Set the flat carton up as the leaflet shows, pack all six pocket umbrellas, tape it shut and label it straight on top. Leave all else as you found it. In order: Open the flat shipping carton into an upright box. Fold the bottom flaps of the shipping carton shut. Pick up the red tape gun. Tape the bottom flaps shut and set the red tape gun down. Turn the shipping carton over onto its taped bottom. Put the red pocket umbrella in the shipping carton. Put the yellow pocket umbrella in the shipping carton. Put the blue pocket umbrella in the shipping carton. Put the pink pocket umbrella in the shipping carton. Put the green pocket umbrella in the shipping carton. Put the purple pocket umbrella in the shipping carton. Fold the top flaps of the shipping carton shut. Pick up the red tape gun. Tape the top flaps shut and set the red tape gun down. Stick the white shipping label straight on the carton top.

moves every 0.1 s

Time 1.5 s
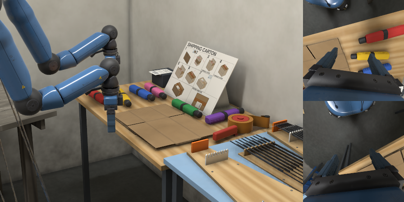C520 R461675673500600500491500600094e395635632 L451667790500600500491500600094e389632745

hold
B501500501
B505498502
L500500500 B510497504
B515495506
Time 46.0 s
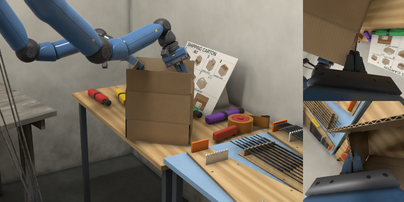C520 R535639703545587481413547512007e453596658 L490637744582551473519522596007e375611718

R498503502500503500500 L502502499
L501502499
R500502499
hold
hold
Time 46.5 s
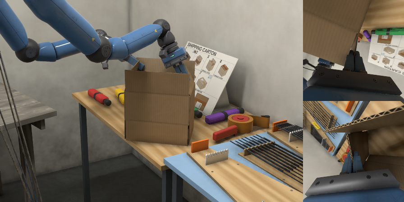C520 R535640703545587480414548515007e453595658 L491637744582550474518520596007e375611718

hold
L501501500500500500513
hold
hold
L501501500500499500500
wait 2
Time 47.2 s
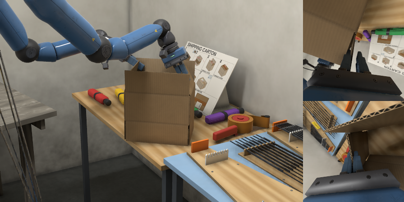C520 R535640703545587480413548515007e453595658 L491637744583550474518520596020e375611717

hold
hold
L499500500
L498499501
L493496503
L486491505
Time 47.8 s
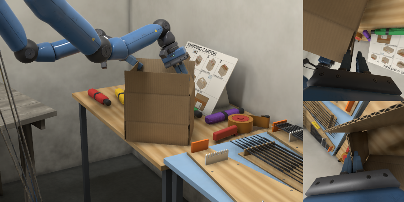C520 R535640703545587481413548515007e453595658 L489636745583550474518520596020e374612717

L480489505500500500520
L476488503501500500500
L474490495503501501500
L473494483505501502500
L473498472507500503500
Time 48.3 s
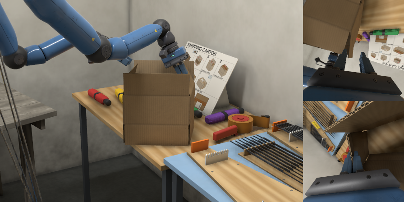C520 R535640703545587481413548515007e453595658 L476631743582553476518516597040e363617712

L473502463508501504500
L473503460509501504500
R500502500498500500500 L474503462509501504500
R500501500 L479503469507501503500
L486502479504500502500
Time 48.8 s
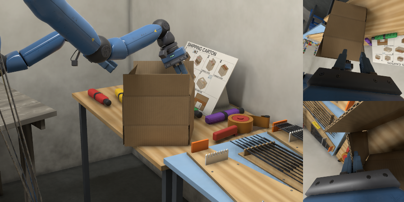C520 R535640703545587480414548515007e453595658 L461632723577561485518501598040e347621699

L492501488502500501500
hold
hold
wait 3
L501500500
hold
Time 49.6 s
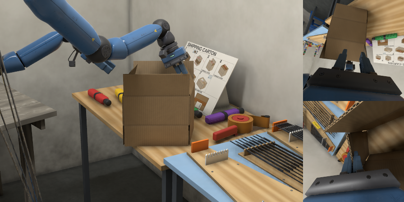C520 R535640703545587480414548515007e453595658 L459632719577562486518500598040e345622698

hold
L504501496
L508502491
L512504484
L516505479
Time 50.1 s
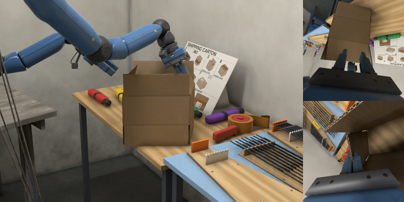C520 R535640703545587480414548515007e453595658 L462633715577562486518500598040e346621698

L520506474
L521506473
L521506475500499500500
L520506480
L519507488
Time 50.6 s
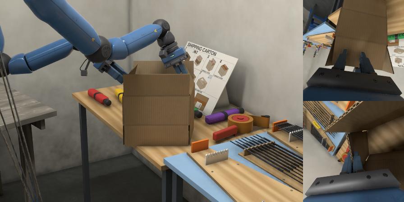C520 R535640703545587480414548515007e453595658 L475637701577562487517500599040e352621697

L518506496
L517503504
L517501508
L516499510
L515497510
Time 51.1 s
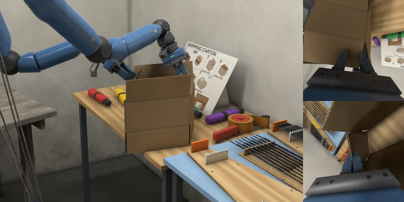C520 R535640703545587481414548514007e452596658 L484638704577562487517500598040e361619699

L515497510
L516499510
L516502510
L515505510
L513508508
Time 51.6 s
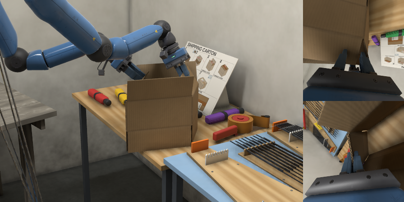C520 R537640703547586478415550516008e453595659 L491639709577563486518500598040e368617701

L512511505
L510512502
L509513501
hold
hold
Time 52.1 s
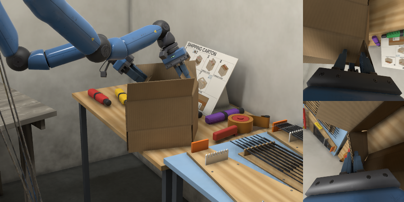C520 R536640703547586480415551516008e453595658 L492641709577563485519501598041e370616702

hold
hold
L506506502
L505502502
L505497503
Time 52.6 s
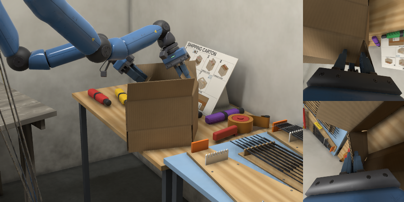C520 R536640703547586480415550516008e453595658 L492641709576563485519501598040e371616702

L503491504502499499500
L499489507
L495494510
L493499513
R498500500 L493501516
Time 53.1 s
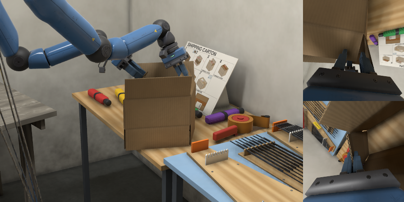C520 R535640703546587480414549515007e453595658 L490637714576563486519499598040e370616703

R500501500 L494503519
R502501499 L497503520
L499504521
R502502499 L500504521500500500500
R503502499 L501503521
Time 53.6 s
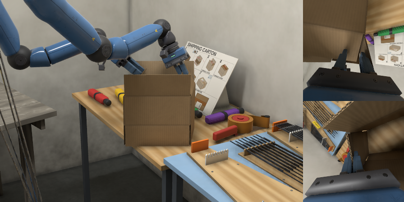C520 R536640703545587480413548514007e453595658 L489637725577562486519500598040e370615706

L503503521
R503502499 L506502520
L507502519
R502501500 L508501518
R501501500 L508500516
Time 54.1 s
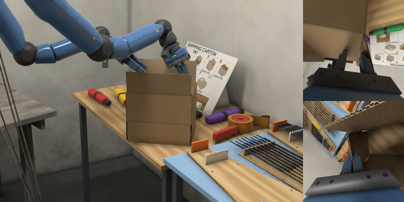C520 R537640703545587480414548515007e454594658 L492638736577563485519500598040e374613711

L507499512
R500501500 L505499508
hold
L502500501
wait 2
L503500499
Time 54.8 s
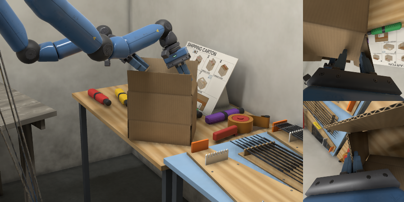C520 R537640703545587480414548515007e454594659 L493637739577563486519500598040e377611713

L506500498
L510500497
L513501495
L514503494
L513506493
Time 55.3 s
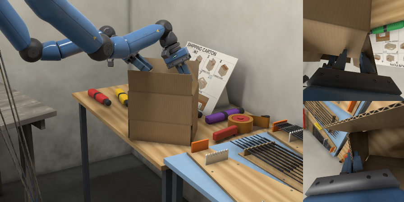C520 R538640702546586479414549516007e454594659 L498638737576563486519499598040e380610713

L511509492
L508512493
L506514494
L504514494
L502512495
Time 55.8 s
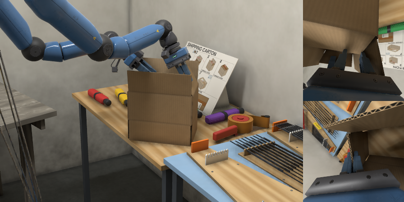C520 R537640702545587479414549516007e454594658 L502643734577562486518499598040e382609713

L501509497
hold
hold
hold
R499500500499498502540 L500504499
R499500500499498502540 L500505498
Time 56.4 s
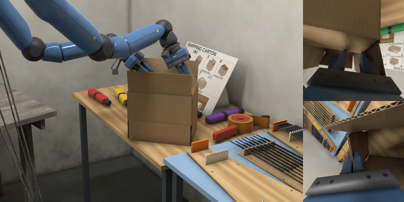C520 R537640702545587480414548516007e454594658 L502645733577562486518499598040e382609712

R499500501499498501540 L500506499
R498500501499498501540 L499507499
R497499501500499504540
R496496502502500507540
R492493503505501512540
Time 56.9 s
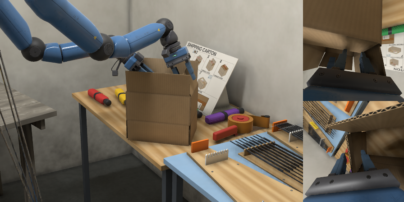C520 R536639703540590481411543516051e455593659 L502646733577562486518499598040e382609712

R488491503508501517540
R486489504510501520528
R485488505510502520500
R483491505509502518500
R482494505507501515500
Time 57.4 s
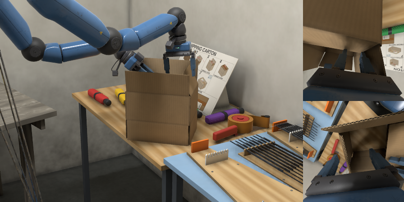C520 R528634705506600497403507523094e463588657 L502646733577562486518499598040e382609712

R480501505504501509500
R480508505502501504500
R480514505
R481517504
R483521504 L500503500
